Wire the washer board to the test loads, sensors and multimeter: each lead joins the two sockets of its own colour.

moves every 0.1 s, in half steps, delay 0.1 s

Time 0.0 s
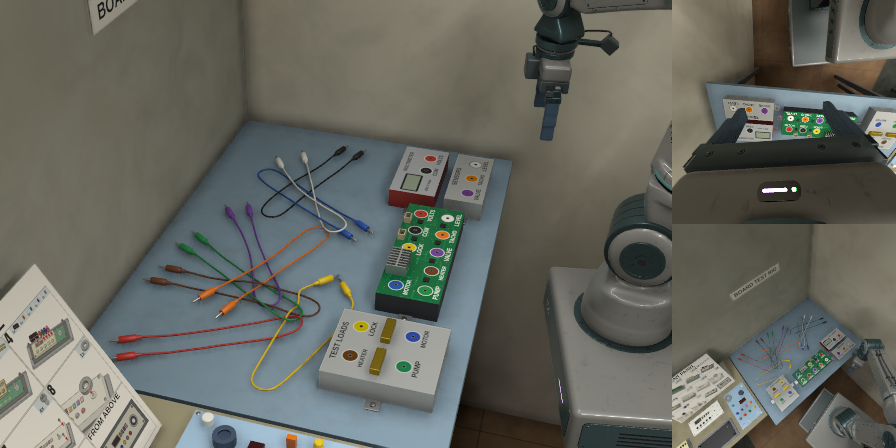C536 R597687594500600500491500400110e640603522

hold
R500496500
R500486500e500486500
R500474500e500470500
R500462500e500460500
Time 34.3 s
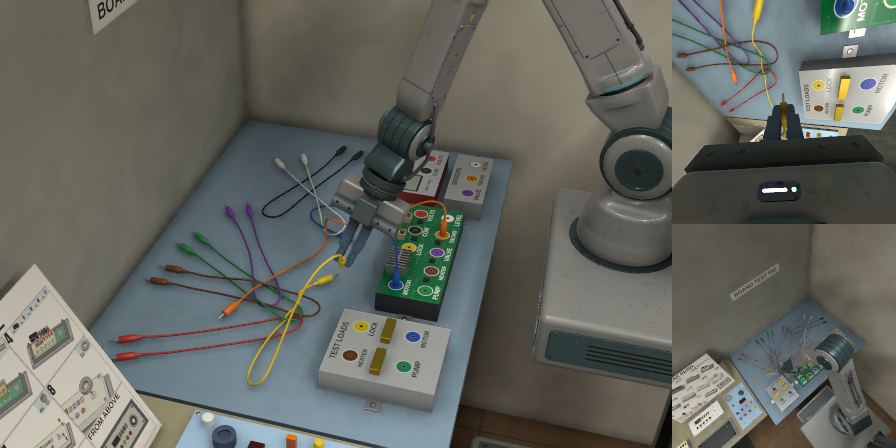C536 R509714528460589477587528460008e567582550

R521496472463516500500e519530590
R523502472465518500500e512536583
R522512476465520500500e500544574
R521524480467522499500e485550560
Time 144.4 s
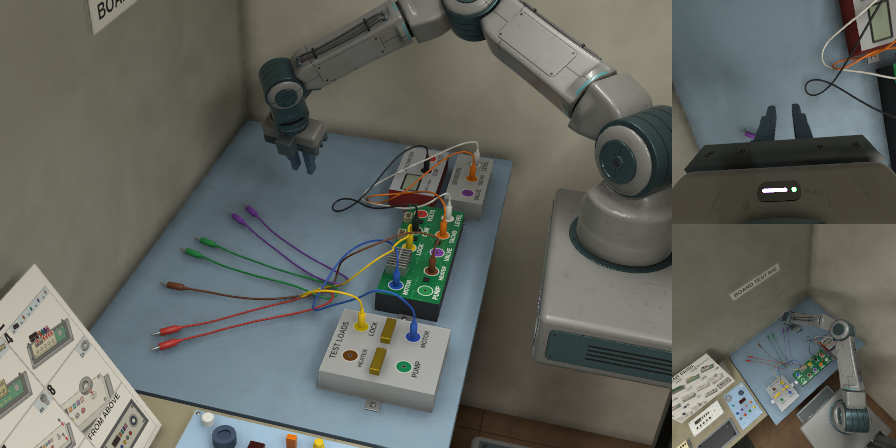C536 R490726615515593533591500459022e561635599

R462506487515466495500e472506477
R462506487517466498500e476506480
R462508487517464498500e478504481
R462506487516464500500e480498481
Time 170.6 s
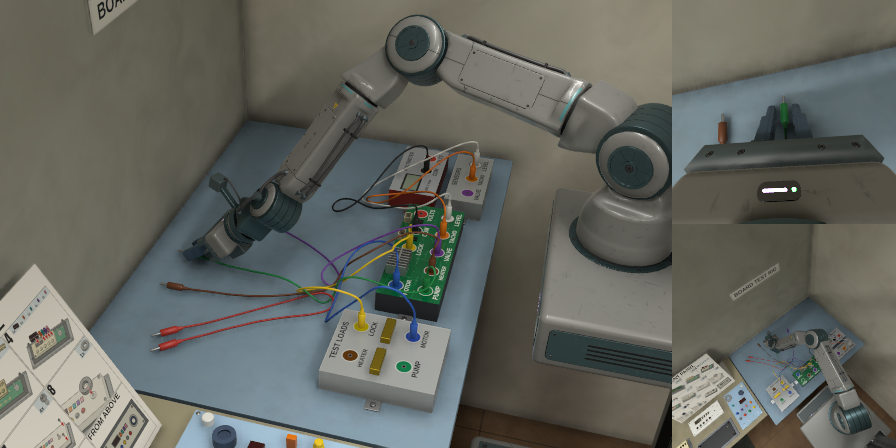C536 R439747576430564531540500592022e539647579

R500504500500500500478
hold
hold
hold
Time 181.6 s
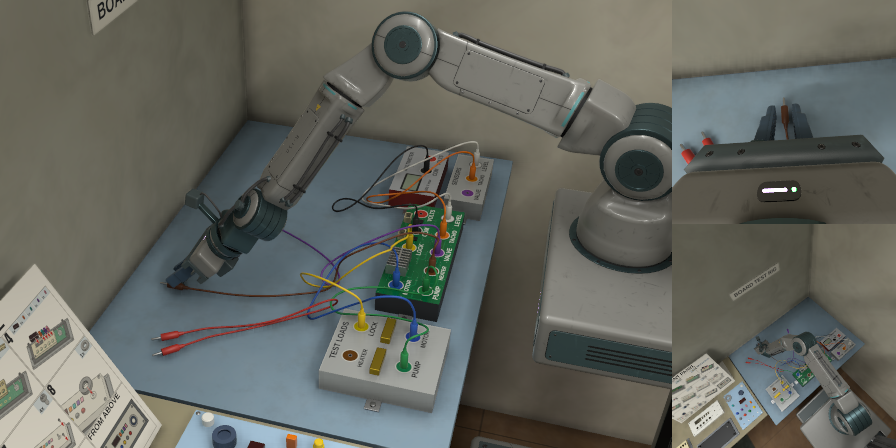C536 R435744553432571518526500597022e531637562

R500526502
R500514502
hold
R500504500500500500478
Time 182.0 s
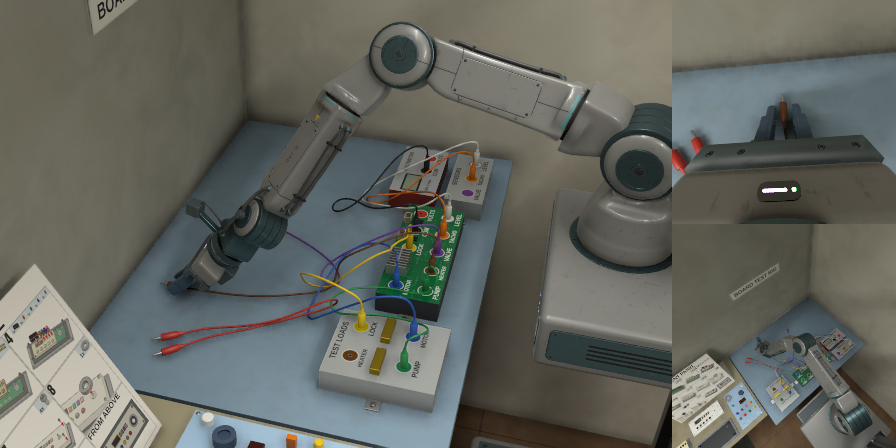C536 R435748553432571518526500597022e531641562

hold
hold
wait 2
R499504496
hold
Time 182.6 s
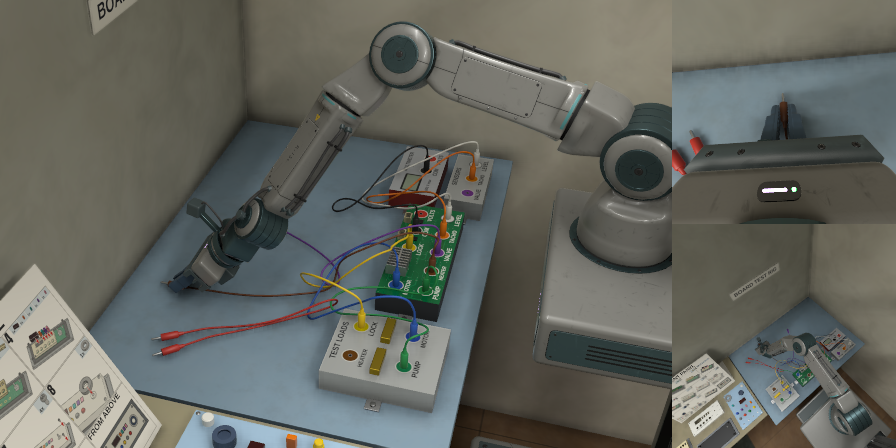C536 R435748553432571518526500597011e531641562

hold
R499476496497500495500
R501450494496500489500
R513440488496500483500
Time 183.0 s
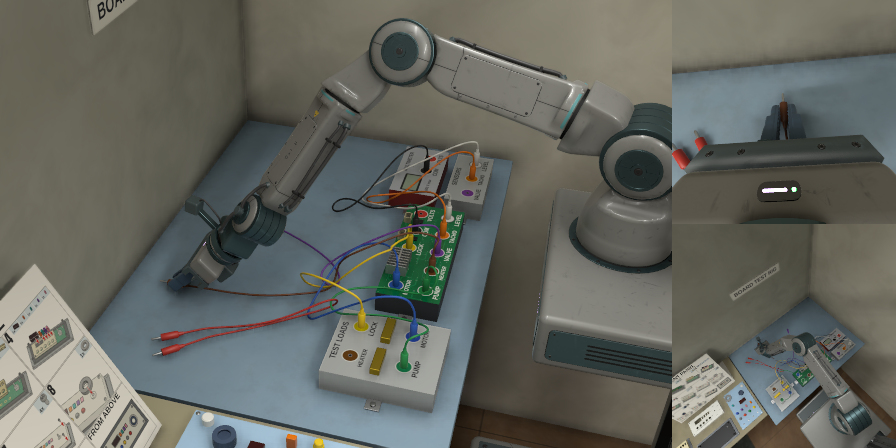C536 R435745553433572518526500597011e531639561

R528448484495500478500
R533452483495502476500e513432460
R545458473494500472500e521450498
R564466461491498465500
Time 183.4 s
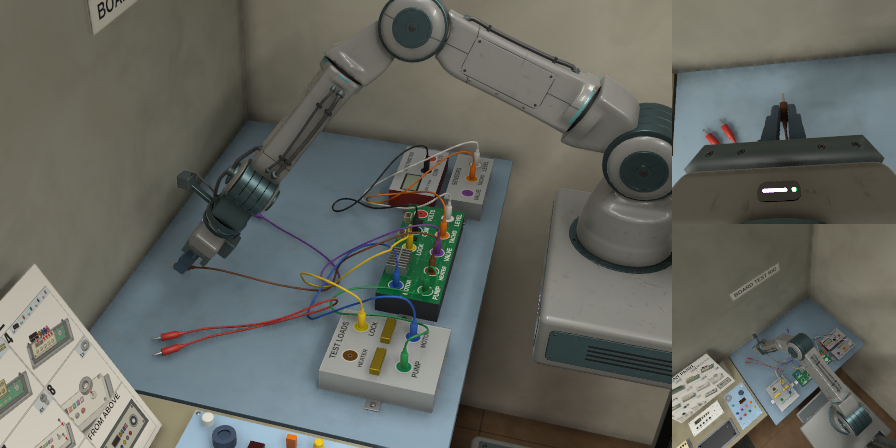C536 R440734549445582515526499596011e532623551

R573472455490494463500
R576476453490492463500
R575480455490490461500
R573480455492488461500
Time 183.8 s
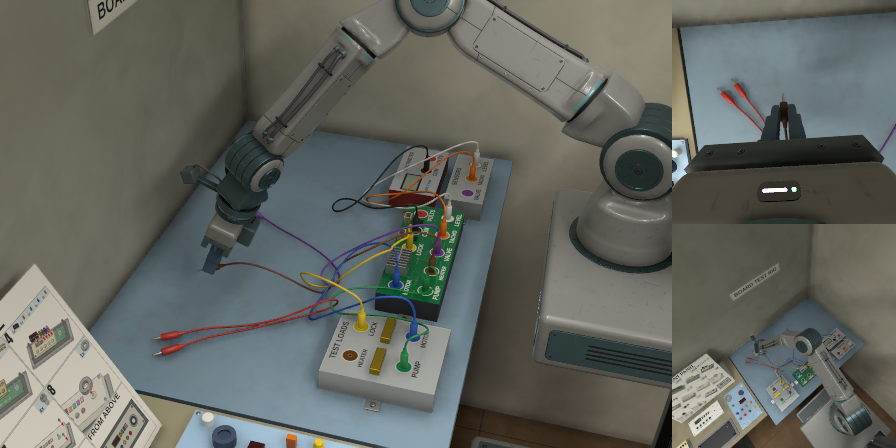C536 R456728540468594508522500598011e538617558

R571480456494486464500
R569482458494486464500e504510519
R566482459496484464500e498518518
R564484461498482465500
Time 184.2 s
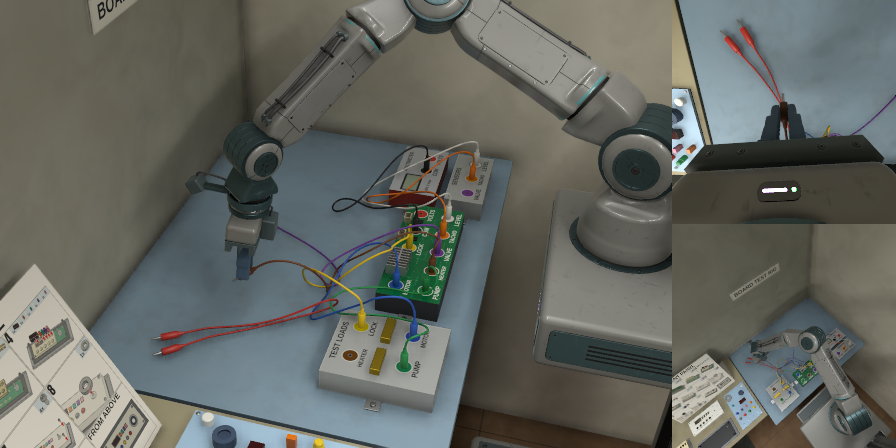C536 R470723530493600501512500599011e540617563

R564484463500480465500
R562484462500480465500
R557484464501478467500
R555486463503476470500
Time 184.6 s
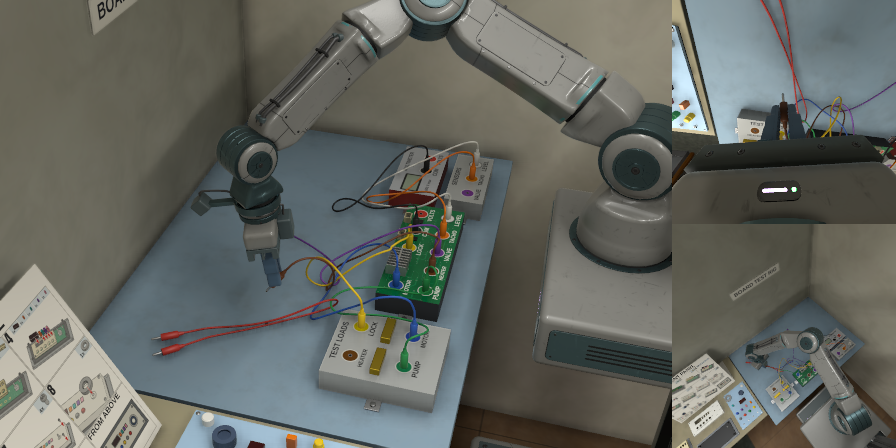C536 R483720522518598501497500600011e539619562

R555486463503476470500
R553486465505476470500
R551488466506476471500
R551488464508474473500
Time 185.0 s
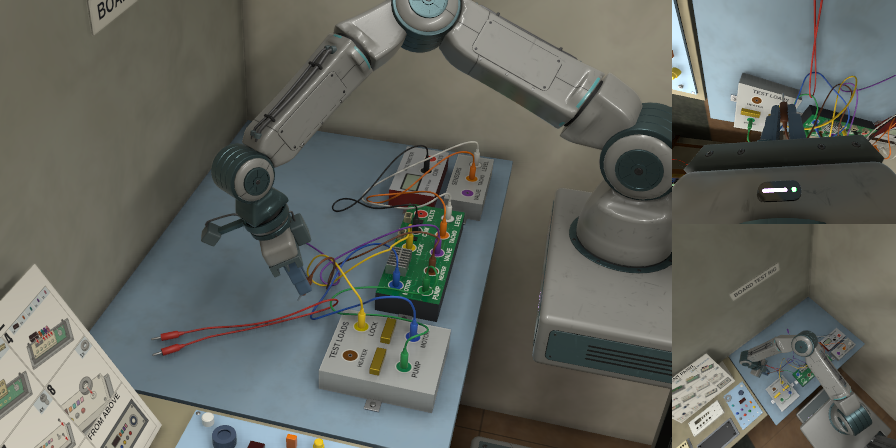C536 R495717515538592509478500598011e535621556

R549492464508472473500
R549494466510472475500
R547504465511472476500
R544514467511472476500
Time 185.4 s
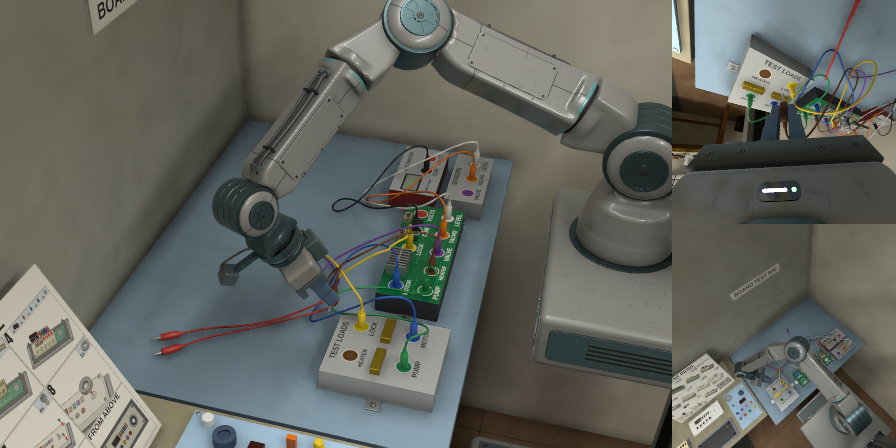C536 R505715507551582524459499591011e531623547

R533536472511476480500
R520554482509480486500
R510560492506488493500
R505552497
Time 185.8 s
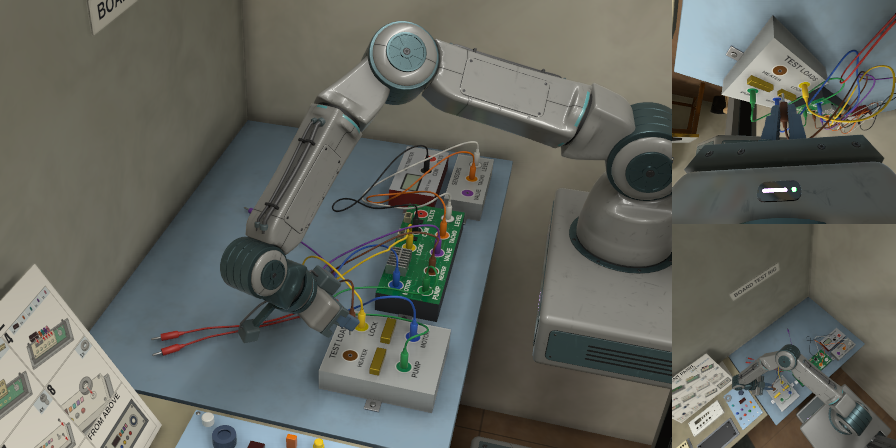C536 R512724502557573539444499583011e526632536

R502532500
hold
R498500500500500500500
hold
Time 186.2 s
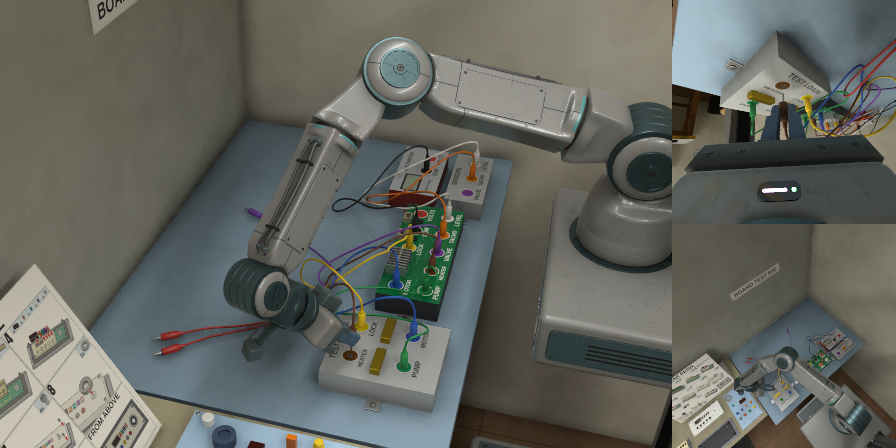C536 R512729502556573539443499582011e525637534

hold
R498508500503500497500
R496514499504500493500
R496516499
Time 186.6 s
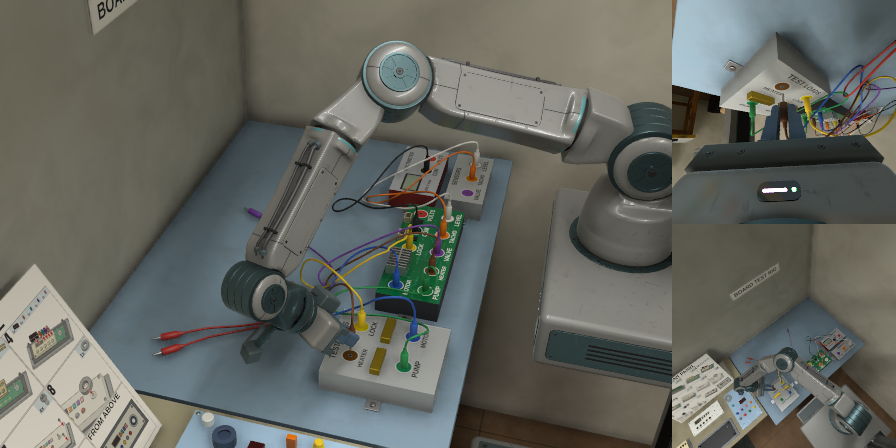C536 R512730502558571540443499582011e524638533

R498510500
R500508500500500500500
R500510500
R500508500
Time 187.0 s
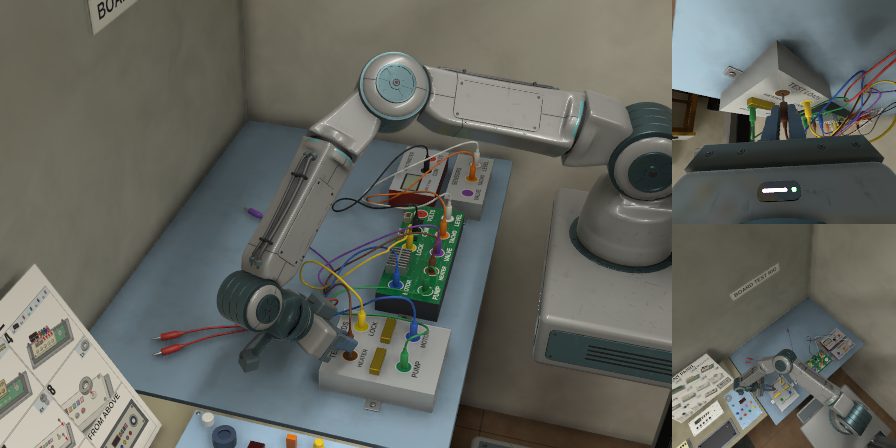C536 R511733501559570541443500582011e524641532

hold
R498502500
hold
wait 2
R500510500
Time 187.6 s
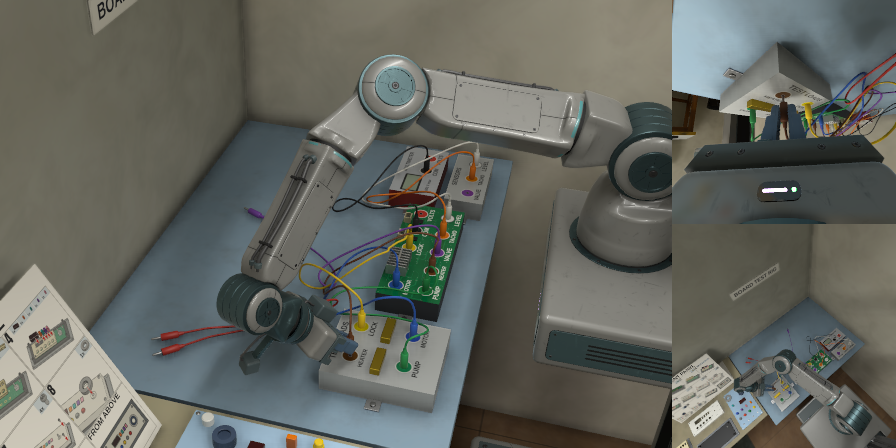C536 R511733501560569541443500582011e523642532

R500518500
R500526500e496522501
R500528500
R500524500
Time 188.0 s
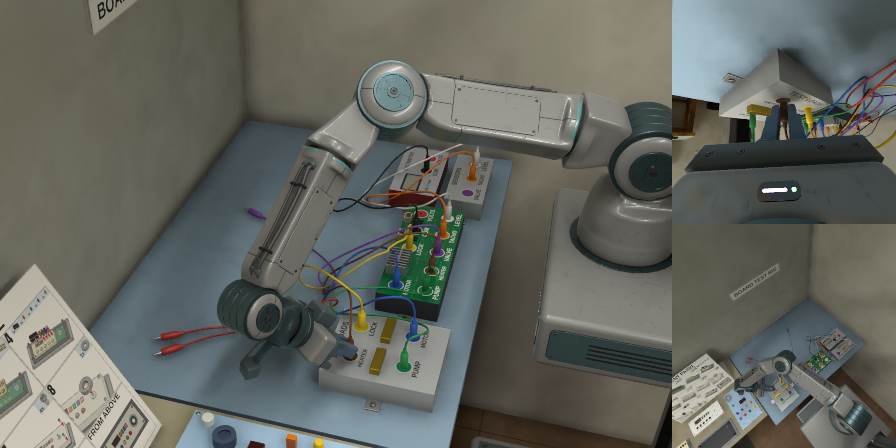C536 R511736501560569541443500582011e523644531

hold
hold
R500508500
R500500500
R500498500
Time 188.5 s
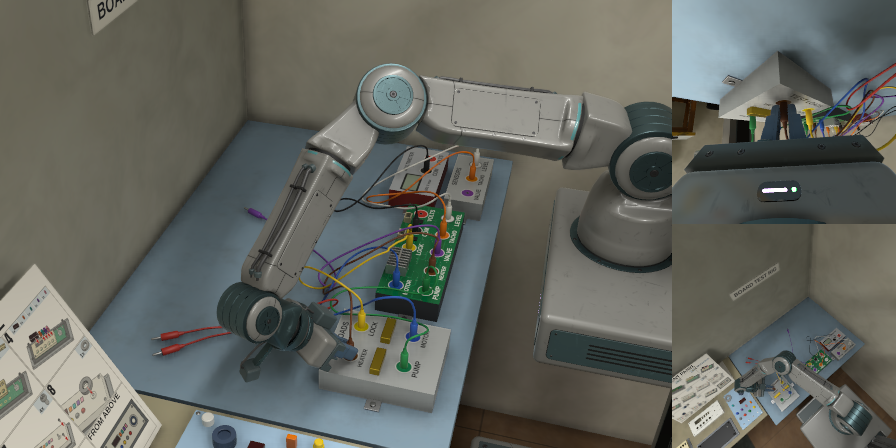C536 R511737501560569541443500582011e523645531

hold
R500498500500500500500
hold
R500498500500500500511
hold
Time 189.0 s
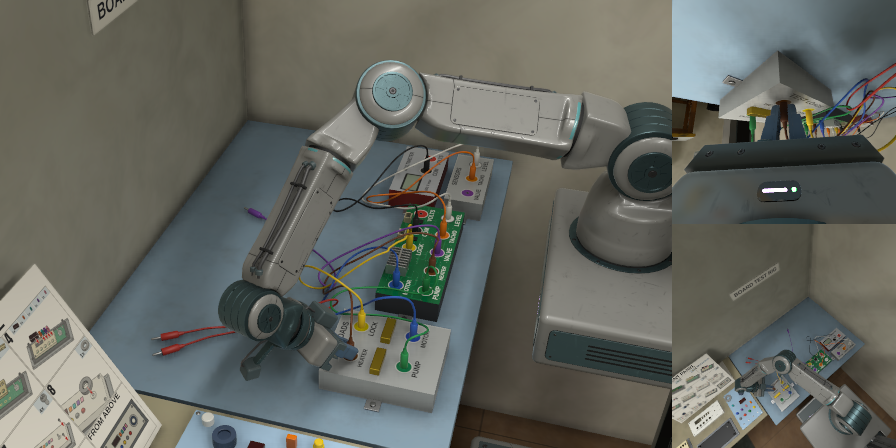C536 R511737501559569541443500582011e523644532

hold
hold
R498496500
R493470496
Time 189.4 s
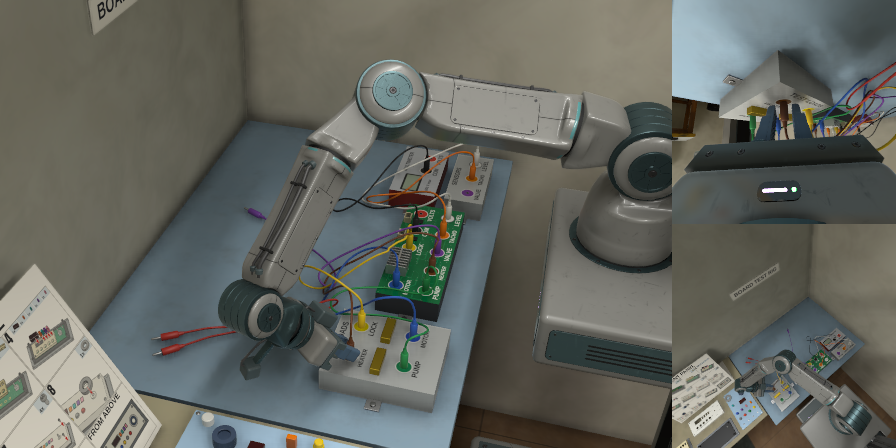C536 R511736501559570541443500582022e523644532

R487444493500500502500
R481430492494502511500
R477432493485502521500
R467444499481504529500
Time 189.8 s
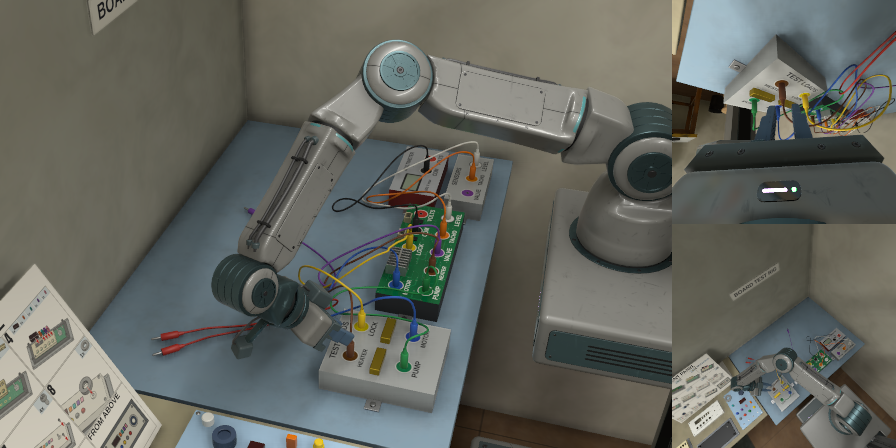C536 R508725500556574538444500583022e525637533

R460458504479504530500
R451474508479504532500
R448488513479504532500
R445498517479506532500
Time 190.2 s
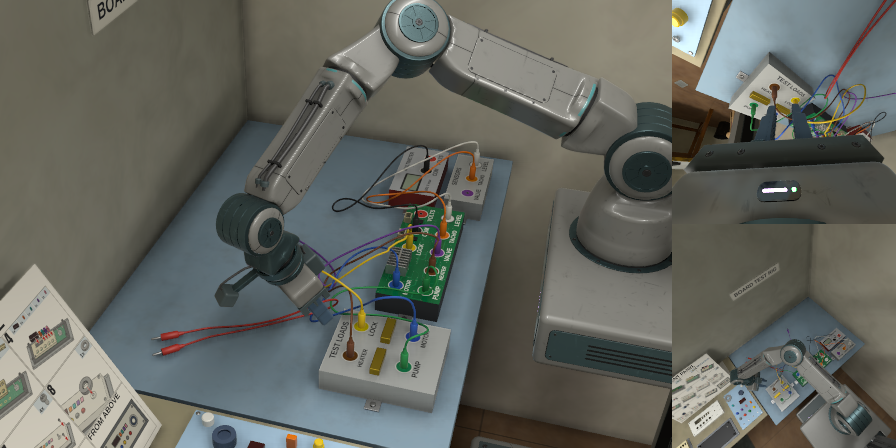C536 R499717501537590524446500584022e530624542

R445504517481506533500e520486549
R443506516481506533500
R443510516481506533500
R443512518480506535500
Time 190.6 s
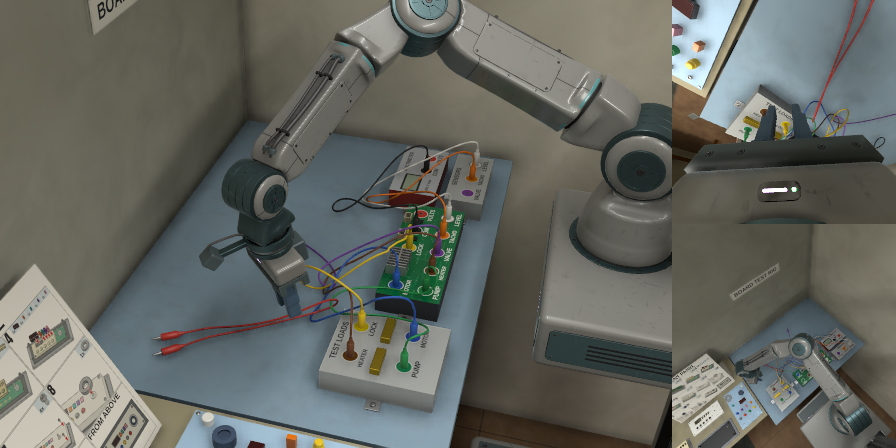C536 R487718504515598509450500587022e534620552

R443514518482506535500
R442514520482506535500
R442516520482506535500
R440518520482506535500
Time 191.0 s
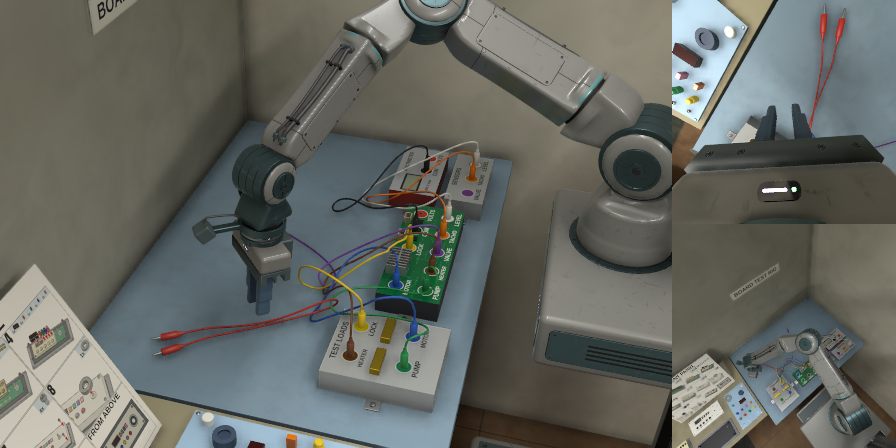C536 R475721508490599495454500589022e538619560

R438518521482508535500
R436518521484508535500e503512521
R436520523484508535500
R434522522484508535500
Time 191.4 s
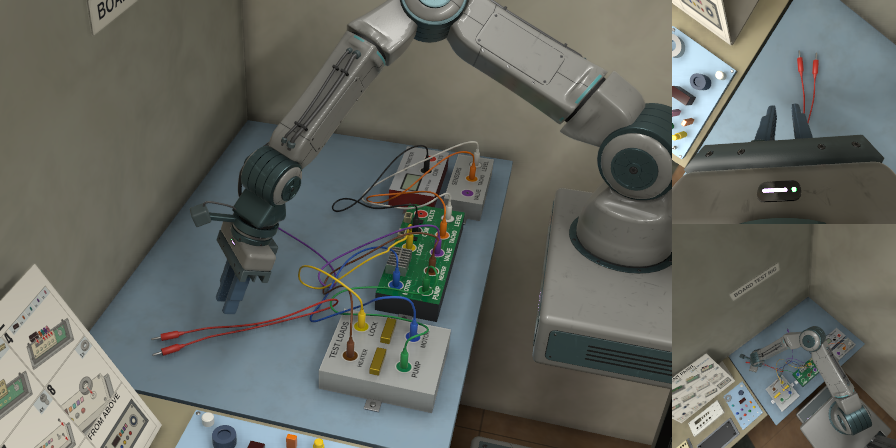C536 R461725512465592484459500591022e540621566

R434520522486510534500e490510488
R438520519489508532500e490536510
R445522518490508528500e495578550
R444530522490510528500
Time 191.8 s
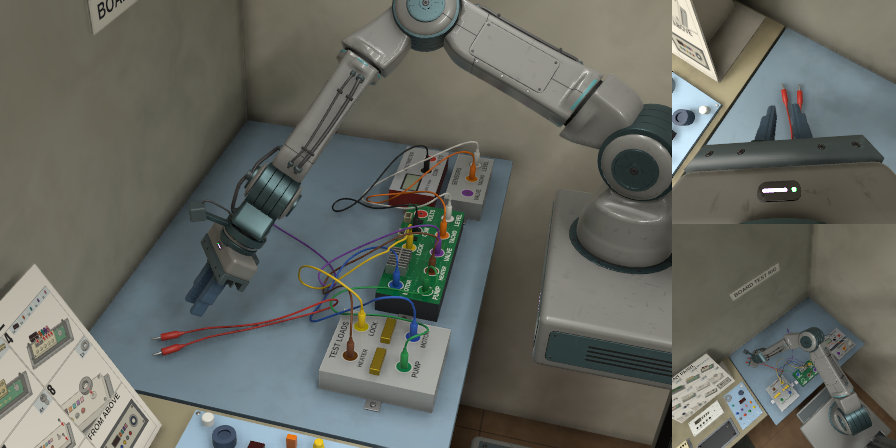C536 R448730517443579478464500593022e538625566

R442542522489510530500
R453548516492510529500
R475550511
R492540507498504508500
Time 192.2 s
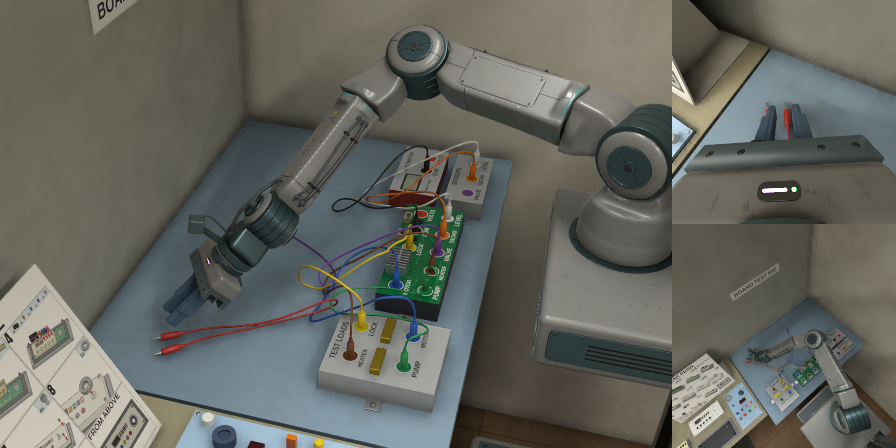C536 R438739520428566477470500595022e539652580

R498520502
hold
hold
hold
hold
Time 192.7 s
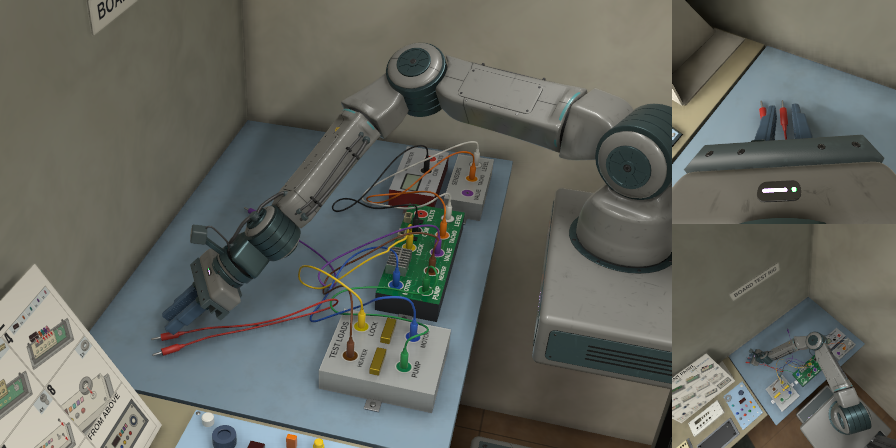C536 R437743521427564478471500596022e539660582

hold
hold
R500500498
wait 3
R500516498500498500500
R500532498500496500500
